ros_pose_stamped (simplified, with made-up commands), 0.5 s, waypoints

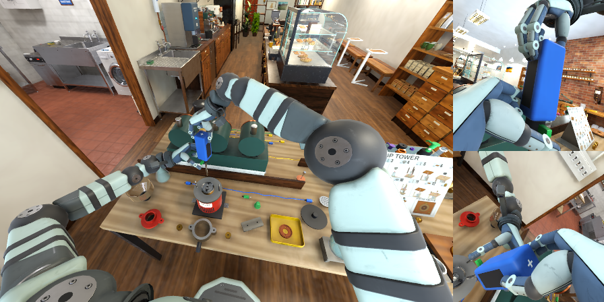R 525 173 1218, -2 -3 -100, 8 100 -3, 35, tips 21 12 104, 19 61 105, 5 58 104, -8 32 49. L 514 175 1133, -12 -97 -20, -87 20 -45, 53, tips 13 6 105, 12 -83 105, 5 -37 62, -9 -34 55. Base. Head 10 45. Camera 136 18 1565, 69 12 -71, 17 -98 0
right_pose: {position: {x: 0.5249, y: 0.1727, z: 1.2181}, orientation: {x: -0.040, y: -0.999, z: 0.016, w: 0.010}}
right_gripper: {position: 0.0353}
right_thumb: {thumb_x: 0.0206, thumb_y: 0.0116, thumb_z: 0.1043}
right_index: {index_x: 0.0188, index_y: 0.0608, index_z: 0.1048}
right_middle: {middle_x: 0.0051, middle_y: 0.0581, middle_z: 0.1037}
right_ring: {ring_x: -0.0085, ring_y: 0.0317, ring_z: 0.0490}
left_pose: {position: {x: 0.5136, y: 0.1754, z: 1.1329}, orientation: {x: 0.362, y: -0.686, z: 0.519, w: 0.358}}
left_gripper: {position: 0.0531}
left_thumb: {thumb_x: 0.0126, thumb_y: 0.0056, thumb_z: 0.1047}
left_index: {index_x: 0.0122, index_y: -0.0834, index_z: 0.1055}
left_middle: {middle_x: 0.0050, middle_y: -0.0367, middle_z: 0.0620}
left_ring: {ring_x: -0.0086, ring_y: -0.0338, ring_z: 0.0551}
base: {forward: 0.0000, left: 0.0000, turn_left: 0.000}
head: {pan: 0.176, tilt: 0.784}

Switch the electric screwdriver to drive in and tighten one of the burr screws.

right_pose: {position: {x: 0.5253, y: 0.1731, z: 1.2198}, orientation: {x: -0.040, y: -0.999, z: 0.015, w: 0.009}}
right_gripper: {position: 0.0200}
right_thumb: {thumb_x: 0.0190, thumb_y: 0.0427, thumb_z: 0.0954}
right_index: {index_x: 0.0178, index_y: 0.0438, index_z: 0.1001}
right_middle: {middle_x: 0.0051, middle_y: 0.0465, middle_z: 0.0994}
right_ring: {ring_x: -0.0085, ring_y: 0.0312, ring_z: 0.0487}
left_pose: {position: {x: 0.5163, y: 0.1751, z: 1.1331}, orientation: {x: 0.362, y: -0.688, z: 0.518, w: 0.358}}
left_gripper: {position: 0.0409}
left_thumb: {thumb_x: 0.0126, thumb_y: -0.0042, thumb_z: 0.1044}
left_index: {index_x: 0.0128, index_y: -0.0850, index_z: 0.1052}
left_middle: {middle_x: 0.0050, middle_y: -0.0367, middle_z: 0.0628}
left_ring: {ring_x: -0.0086, ring_y: -0.0338, ring_z: 0.0552}
base: {forward: 0.0002, left: -0.0005, turn_left: 0.000}
